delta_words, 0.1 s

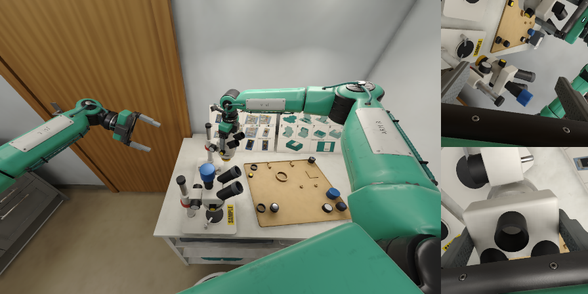R 36 465 547, -3 100 2, 50 0 87, 98. L -269 364 449, 86 50 -3, 49 -83 25, 110. Base. Camera 690, 0 68 73, 100 0 0

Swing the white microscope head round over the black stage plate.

R left 6 up 8 near 9 cw 6 close 10 L right 0 tipaway 0 B500500500
